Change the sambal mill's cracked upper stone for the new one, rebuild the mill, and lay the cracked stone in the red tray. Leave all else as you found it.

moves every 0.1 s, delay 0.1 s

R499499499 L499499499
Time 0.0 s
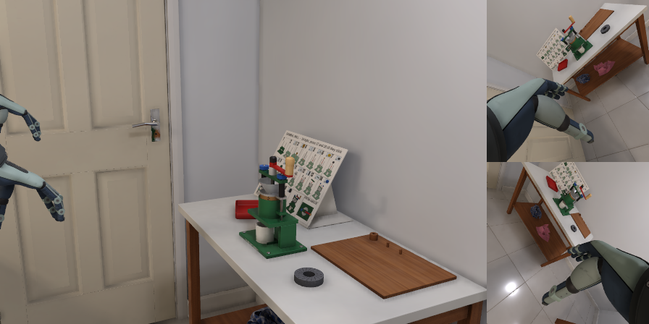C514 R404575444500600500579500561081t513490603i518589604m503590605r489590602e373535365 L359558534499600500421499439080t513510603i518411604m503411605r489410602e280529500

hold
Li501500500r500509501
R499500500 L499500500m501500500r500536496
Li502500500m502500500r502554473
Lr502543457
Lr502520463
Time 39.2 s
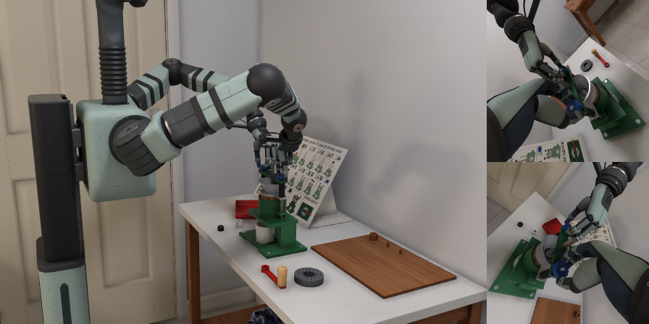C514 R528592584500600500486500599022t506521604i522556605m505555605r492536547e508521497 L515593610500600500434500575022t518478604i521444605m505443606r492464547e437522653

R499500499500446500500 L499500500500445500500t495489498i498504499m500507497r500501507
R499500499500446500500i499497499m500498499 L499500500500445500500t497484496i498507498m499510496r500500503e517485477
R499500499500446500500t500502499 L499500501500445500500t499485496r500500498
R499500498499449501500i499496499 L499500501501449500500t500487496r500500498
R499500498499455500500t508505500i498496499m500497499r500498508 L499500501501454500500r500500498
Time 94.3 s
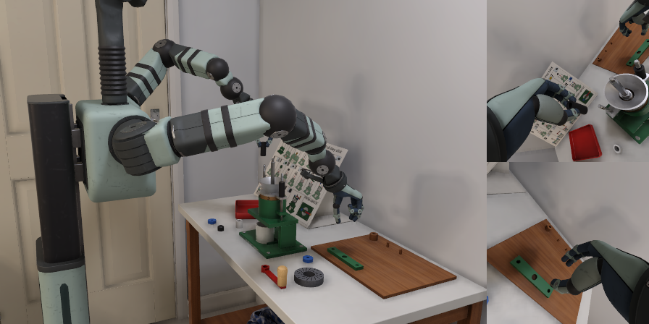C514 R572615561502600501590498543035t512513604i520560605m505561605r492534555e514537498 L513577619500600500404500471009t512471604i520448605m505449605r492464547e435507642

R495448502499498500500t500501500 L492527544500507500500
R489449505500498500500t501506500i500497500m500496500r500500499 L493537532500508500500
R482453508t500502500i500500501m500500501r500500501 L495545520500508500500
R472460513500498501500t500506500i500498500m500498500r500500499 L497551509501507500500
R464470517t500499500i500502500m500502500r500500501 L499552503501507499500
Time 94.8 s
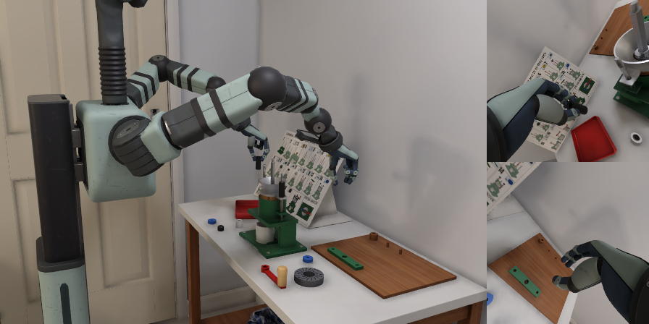C514 R566589564501600501589498545028t513519604i520559606m505560605r492534556e509522496 L511596637500600500401499484009t512471604i520448605m505449605r492464547e426520657

R458481520t500499500m500501500e493486509 L499552500500507499500e511532510
R455490522500499500500 L499552500500506500500e512533508
R453496524500498500500 L499552500500506500500
R453499523 L500551499500506500500
R454500523500499501500r500500499 L500543499500505499500
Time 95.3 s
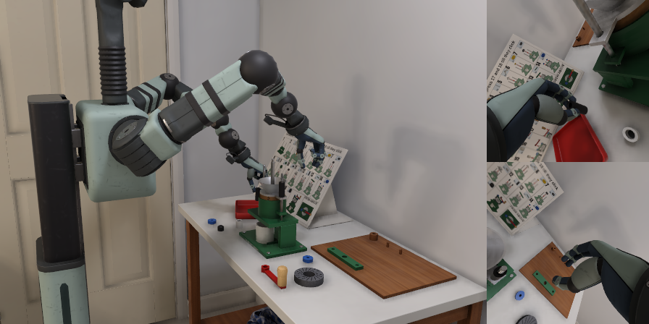C514 R544582576501600500588499548030t513518604i520561605m505560605r492534556e504514500 L511624637500600500400500496009t512471604i520448605m505449605r492464547e432535661

R458501521500499501500 L499535499500504499500
R469505514 L499528499
R481509508500499500500 L499521499
R491508503 L500512499
hold
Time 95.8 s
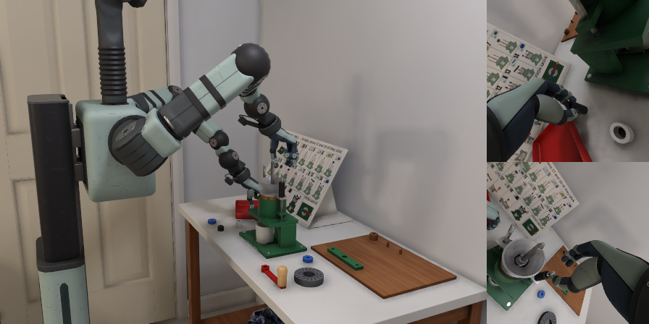C514 R527584584501600500587499549030t513518604i520561605m505560605r492534555e501510510 L510640637500600500400500501009t512471604i520448605m505449605r492464547e436545661

hold
hold
hold
L499499499
hold
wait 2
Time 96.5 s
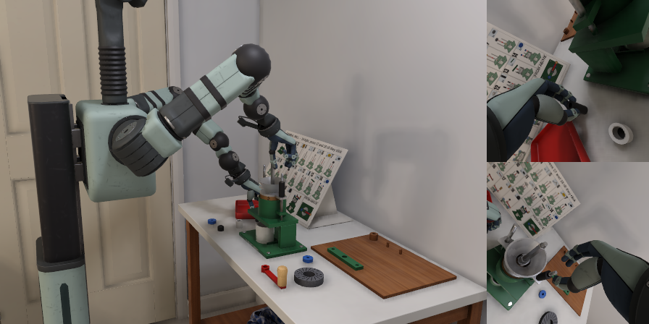C514 R527585584500600500587500549030t513518604i520561605m505560605r492534555e501511510 L511641637500600500400500501009t512471604i520448605m505449605r492464547e436546661

Lt503483493i498509497
R500500498
hold
R499500498
R499500498
hold
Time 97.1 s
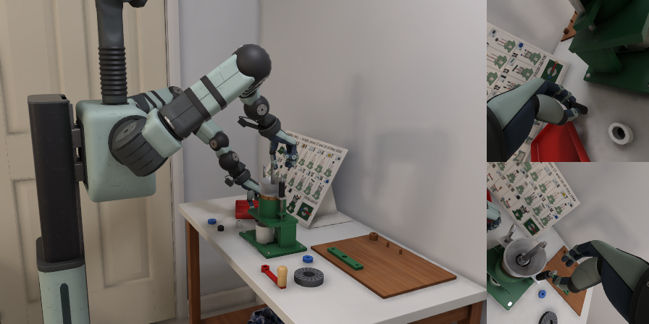C514 R527585584500600500587500549030t513518604i520561605m505560605r492534555e501511510 L511640637500600500400500501009t513470604i519447605m505449605r492464547e436546661

R499501499 L499500499
R499507498 L499502499
R499515498500500501500 L499504499500500499500
R500523498 L499505499
R499527499t500501500i500498500m500498500 L498505500499500498500t501487496i499508498m500505498
R499524499t500504500i500495500m500495500e509516506 Lt500496499i500503499m500502499
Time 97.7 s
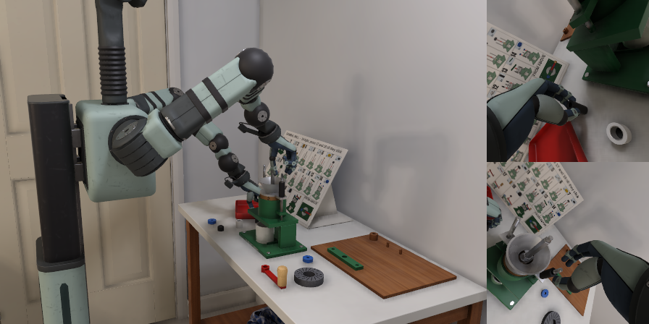C514 R528591584500600500587500549030t513518604i520561605m505560605r492534555e503514511 L510642637501600500400501501009t513470604i519447605m505449605r492464547e436547661

R499517499m500495500 L499500500500501500500t500501500i500500499m500499500
R499508498t500504500i500495500m500495500 Li500499500
Rt500504500i500495500m500495500 L500499498500499500500m500499500
Ri500495500m500495500 Lt500500499i500499500m500499500
R499499499500499500500t500503500i500495500m500495500 L499499499t500502500i499497500m500497500
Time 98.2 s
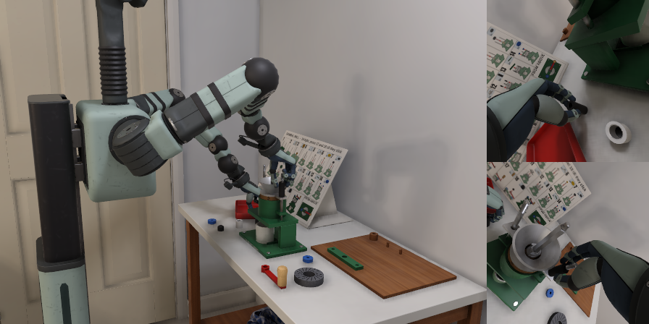C514 R527599583500600500587500549018t513523604i520554605m505554605r492534555e506518512 L510643637502600499400502501013t513473604i520446605m504447605r492464547e436548662

Rt500503500m500499500 Lt500509500i499493500m500493500r500501502
R499500499500500500500t500504500i500500499 Lt500509500i500492500m500492500r500501504
Rt500502499i500497499m500497498 Li501496500m501496500r500501504
Rt501508497i499494498m500493497r500500499 Li501500500r500501505
Rt501514495i498490497m499490496r500500497 Lr500501504
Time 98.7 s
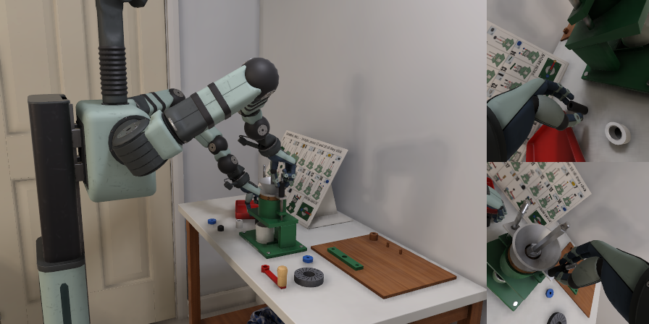C514 R527599583500600500587500549013t513526604i520552605m505552606r492534555e506518512 L510643637502600499400502500029t513481604i519438605m505439605r492465550e436548662

Rt501517494i498490497m499490496 Lr500500504
R499497499 L499497499r500500502
R499488499r500500498 L499487499
R499477499r500500498 L499474499t500499500i500502500m500501500e494489502
R499463498r500500498 L497460498t500496500i500504500m500504500
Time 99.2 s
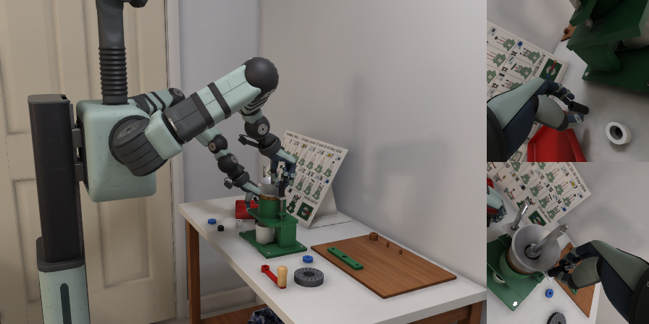C514 R528597584500600500587500549010t513527604i520550605m505550605r492534552e505517512 L510641637502600499400502500029t513482604i520439605m505440605r492466555e435547662

R499455497 L494451496500501498500i500502500m500502500
R500454490r500500498 L488448494500502492500t499501500i500501500
R501462479 L482449492499503486500t499499500i500501500m500501500
R502482465500499500500e500497464 L477450490498503482500t500495499i500504499m500503499e446501515
R503503454500498500500r500501499e506509455 L476452488498503481500t500500501i500501500m500501500e444509513
